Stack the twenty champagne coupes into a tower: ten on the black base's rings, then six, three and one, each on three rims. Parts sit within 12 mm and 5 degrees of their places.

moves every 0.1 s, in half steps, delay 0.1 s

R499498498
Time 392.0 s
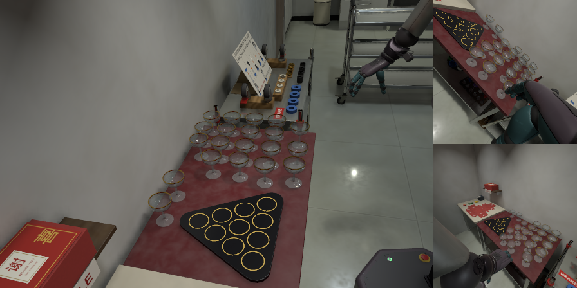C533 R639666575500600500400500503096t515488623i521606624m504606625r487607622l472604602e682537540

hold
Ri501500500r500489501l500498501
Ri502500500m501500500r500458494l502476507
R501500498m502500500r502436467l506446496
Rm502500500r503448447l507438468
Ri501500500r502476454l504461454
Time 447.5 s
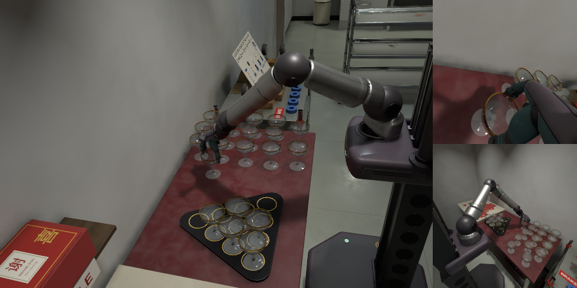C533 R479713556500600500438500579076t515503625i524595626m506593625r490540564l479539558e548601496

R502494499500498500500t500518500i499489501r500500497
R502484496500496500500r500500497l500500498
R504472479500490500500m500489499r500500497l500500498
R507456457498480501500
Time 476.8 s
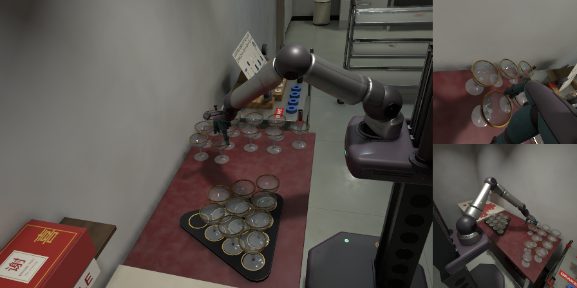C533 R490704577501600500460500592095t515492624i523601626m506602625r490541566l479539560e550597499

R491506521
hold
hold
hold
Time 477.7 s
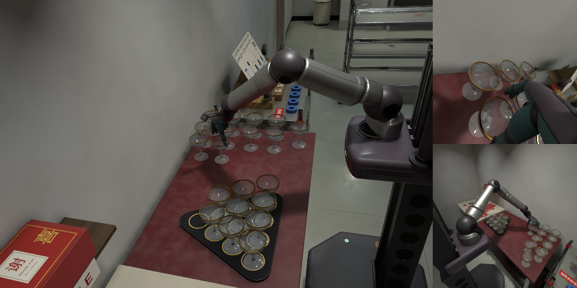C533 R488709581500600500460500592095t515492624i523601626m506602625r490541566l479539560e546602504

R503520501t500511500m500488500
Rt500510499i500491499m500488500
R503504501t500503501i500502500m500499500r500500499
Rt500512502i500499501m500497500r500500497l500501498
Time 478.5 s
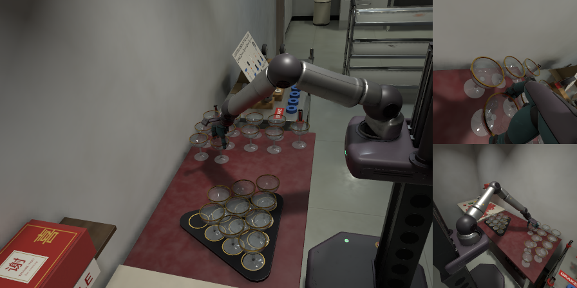C533 R488713581500600500460500592075t515503625i523594626m506593625r490541563l479539557e545605504

R503480501498502501500r500500497l500500498
R501456497498504501500r500500497l500500498
R498424489500506500500
R492404470500508500500r500501497l500501498
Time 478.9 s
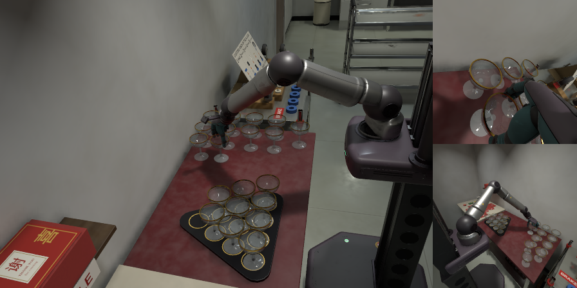C533 R488710581500600500461500592075t515503625i524593626m506592626r490541560l479540554e546603504

R485398442500510500500
R479408415500512500500
R473422393500512500500m501489499r499501498l500501498
R468436382500512500500
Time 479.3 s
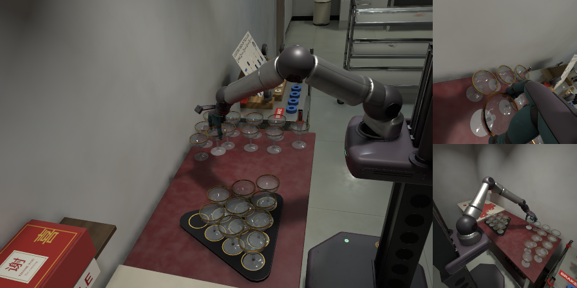C533 R486694571500600500467500594075t515503625i524593626m506592626r490541557l479541552e551597495

R466446374500512500500
R465454372500512500500
R465460372500512500500
R466464369500512500500
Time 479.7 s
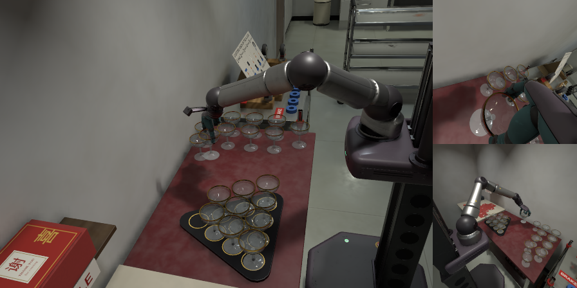C533 R480685550500600500473500596074t515503625i525593626m506591625r490542556l478542551e556596480

R466466369500512500500
R465466368500512500500
R465470368499512498500
R465472368499512498500
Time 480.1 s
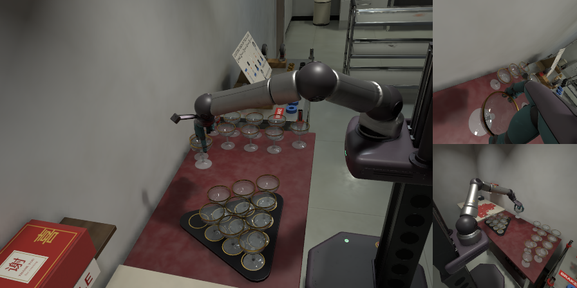C533 R474680529500600501480499598073t515504625i525593626m506591625r490542556l478542551e559599469

R465474368500512500500
R465480368500512500500
R465488368498512501500
R469504379498512501500
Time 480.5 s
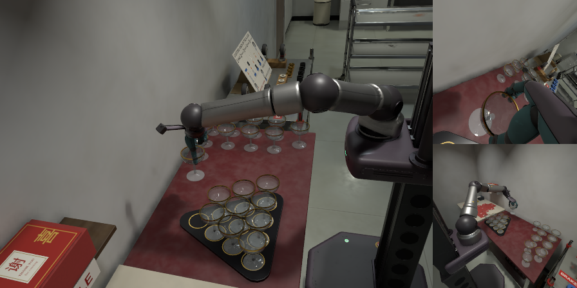C533 R467676507500600501487499599073t515504625i525593626m506591625r490542556l478542551e560605464

R475526397498512501500
R482556425500512500500
R489590453499512498500i498490500m500491499r500501500
R495612475500512500500
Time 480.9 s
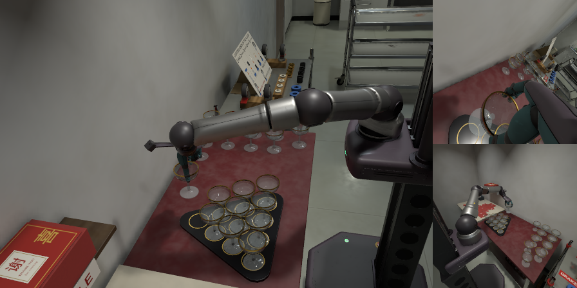C533 R463682490500600501494499600073t515504625i525593626m506591625r490542556l478542551e556614463

R499620491498512501500
R502606496498510501500
R503580501498510501500
R504548502
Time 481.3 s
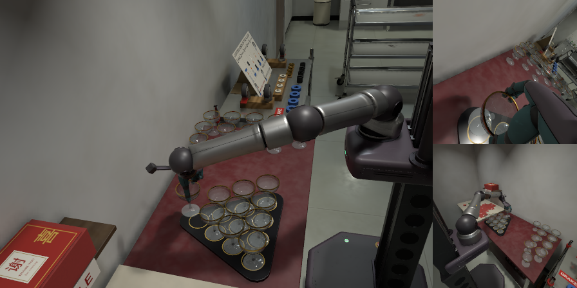C533 R462700488500600500501500600073t515504625i524592626m506590625r490543556l478542551e551627464

R503522501
hold
R503500501
hold
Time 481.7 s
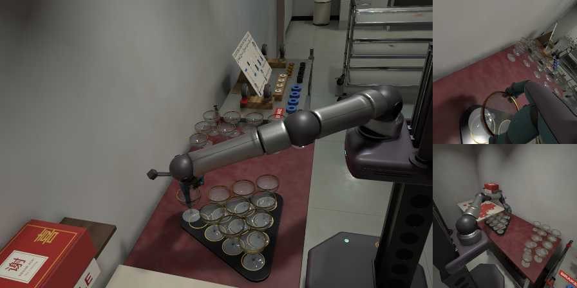C533 R462705488500600500503500600073t515504625i524592626m506590625r490543556l478542551e550631465

hold
R511504498501500497500
R519510496501500495500
R525518495502500492500
R523524496
R517524497501500495500
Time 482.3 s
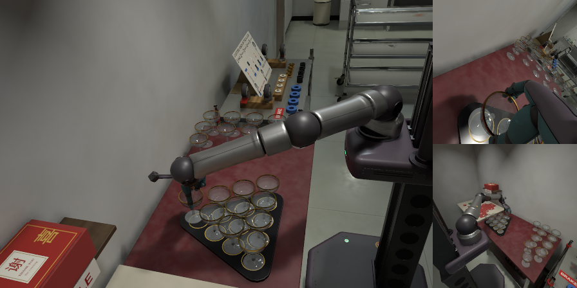C533 R464707487503600501503499600073t515504625i524592626m506590625r490543556l478542551e550631464

R509520499t501514500i499493501m500494500
Rt500505500i499498500m500498500
R504502502t500499500i500501500m500501500
Rt500497500i500503500m500503500
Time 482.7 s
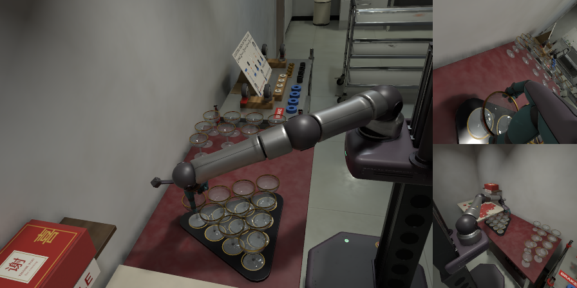C533 R466711487505600501503498600074t516503625i524593626m506591625r490543556l478542551e550634463

Rt500495500i500505500m500505500
R503496501t500488499i500511499m500514500r500500503l500498504
Ri500508500m500511500r500499504l500499503
Rr500498507l501498506
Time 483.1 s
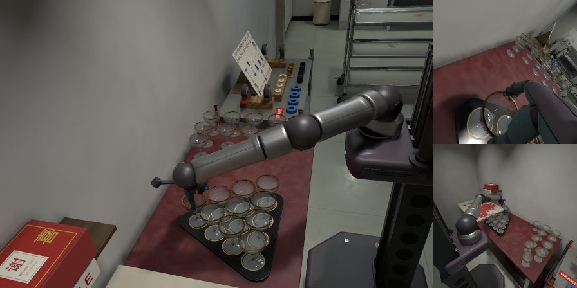C533 R466711487505600501503498600087t515497625i524600625m506597626r490543556l478541551e550633463

Rr500499504l500500504
R503490501r500501503
R503476501500502500500r500500502l500500502
R505454504500506500500r500500502e504486500
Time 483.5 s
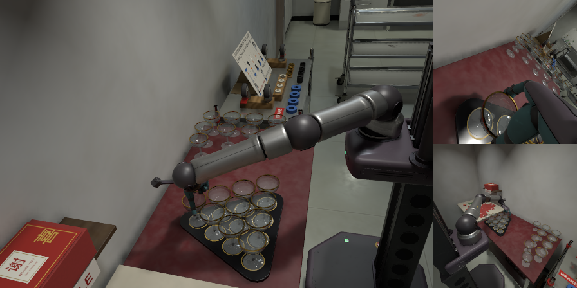C533 R466710487505600501503498600096t515489624i524602625m506604625r490541563l478540557e550633463

R508430509501512502500
R521424525501516502500r500499501l501500501
R539432547501522502500r500499501
R559454574500524500500
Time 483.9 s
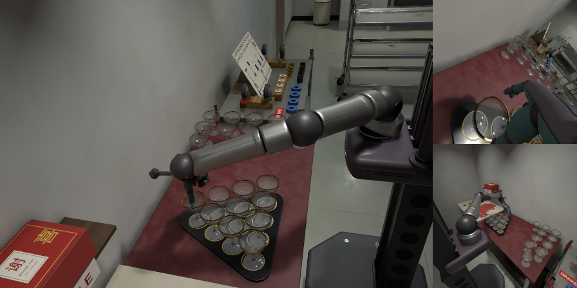C533 R467701488504600501508498600096t515489624i524602625m506604625r490541565l478540558e551629463

R577474596500526500500r500500501l500499501
R589488610501528502500t500505501i500501500m501499500r500500501
R595496616501528502500t500510502i500498500m500497500r500500499l500500499
R596500618503528501500t500504501i499500500m500499500r500499500l501500500
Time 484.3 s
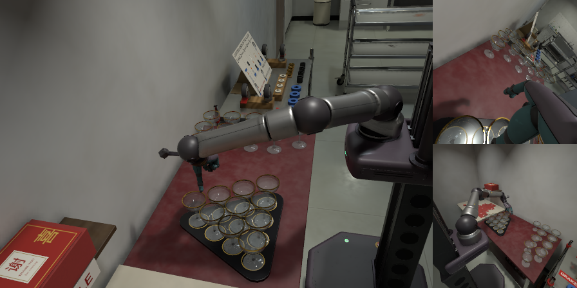C533 R477696501504600501522498597096t515490624i524603625m506604625r490540566l478539560e556618461

R594502619503528501500t500498500i500499500m500498500e511470503
R594504619503528501500r500500501l500500501e507474508
R594504619501528502500e501478513
R596504618501526502500
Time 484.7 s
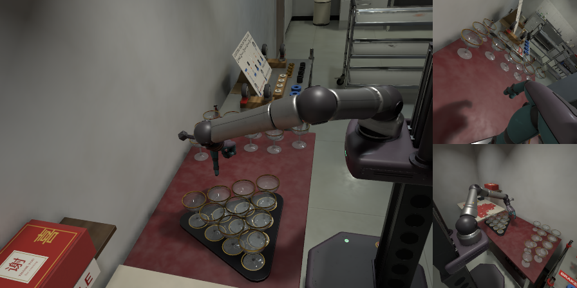C533 R492696521503600501538498593094t515492624i524601626m506602625r490540566l479539559e558612461

R596506618501528502500
R594506619501528502500
R594508619500528500500
R594508619500526500500
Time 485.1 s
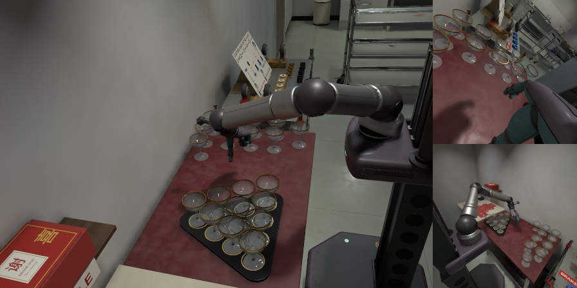C533 R508697540502600501552498586095t515492624i524601625m506602625r490540566l478539560e557608465

R593508617501526502500
R595508616501528502500
R595510616501528502500
R596512618501528502500
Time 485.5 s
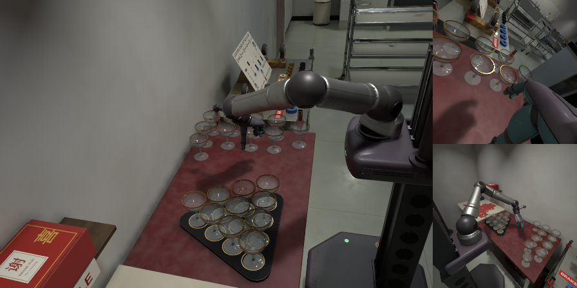C533 R523699559502600500564499577095t515492624i524601625m506602625r490540566l478539560e553606474

R594514619501526502500
R592516615501526502500e464516586
R587518609499528503500e466520589
R574520591498526501500e471522582
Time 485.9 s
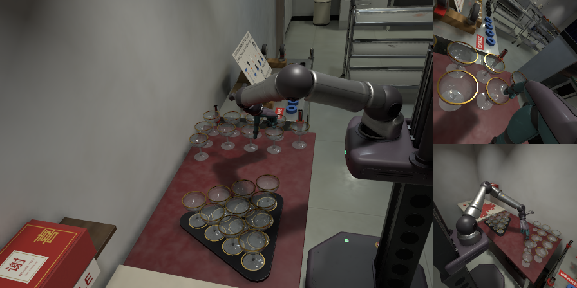C533 R538701579501600500575499566095t515492624i524601625m506602625r490540566l478539560e548606487

R555520567500520500500
R536516542500512500500
hold
R507504508501504502500
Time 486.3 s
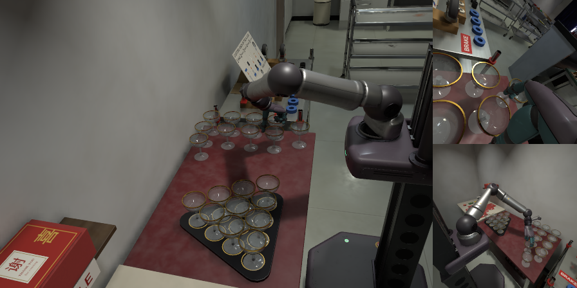C533 R548705591501600500583500556095t515492624i524601625m506602625r490540566l478539560e544610498

hold
hold
hold
R503514501
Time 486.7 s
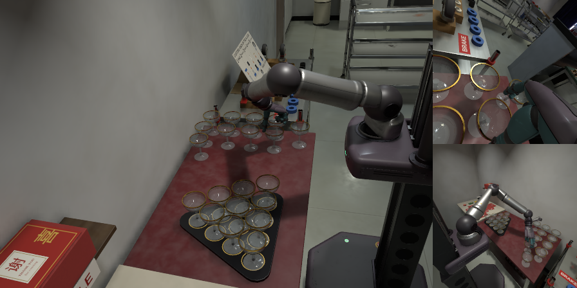C533 R548705592500600500584500555095t515492624i524601625m506602625r490540566l478539560e543610499

R503528501
R503540501
R503540501t500506500i500494500m500494500
R503532501t500512500i500488500m500488500
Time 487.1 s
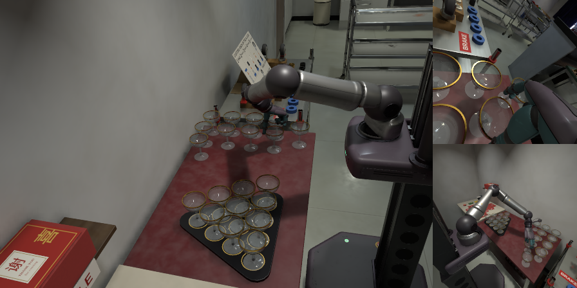C533 R548709592500600500584500555095t515492624i524601625m506602625r490540566l478539560e542612500

R503520501i500489500m500488500
R503510501t499510500i500490500m500488500
Rt500505501i499499500m501500500r500500499l501500499
Rt500514502i499497501m500497500r500500497l501500497
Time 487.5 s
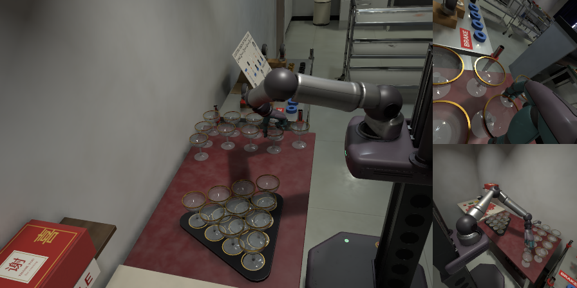C533 R548713592500600500584500555077t515499624i524592625m506591625r490540566l478539560e541615501

Rt501522501i499494501m500494499
Rt501520501i499492501r500500497
Rt501520499i499488500m500489499r500500497l501500497
R503494498500498500500
R502482496t501519500r500500497
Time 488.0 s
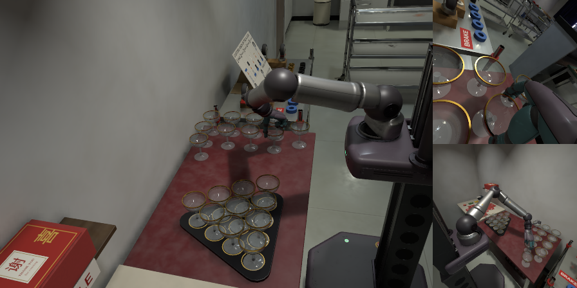C533 R548713592500600500584500555075t515503625i524593626m506592625r490540562l479539556e541615501

R498456485500494500500r500500497l500500498
R493428467500488500500
R485412442500480500500
R479410415500476500500i499490501r500501498l500501498
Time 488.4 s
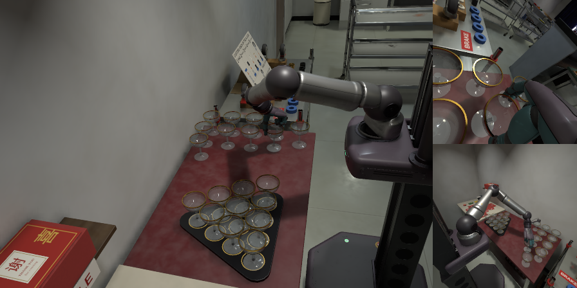C533 R548708590500600500582500557075t516502625i524592625m506592625r490540559l479539554e543611498

R472418396500472500500
R468428382500472500500
R466438374500470500500r499501499l500501499
R467448371499470498500
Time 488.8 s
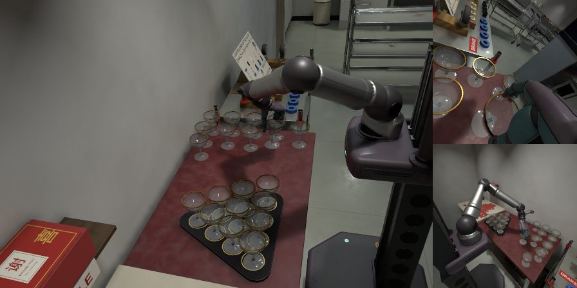C533 R543694575500600500573500569075t516502625i524592626m506592625r491541557l479540552e553599481

R466454369499470498500
R465460368497470499500t500520500r500502499l500501500
R464464366498470501500
R464468366498470501500
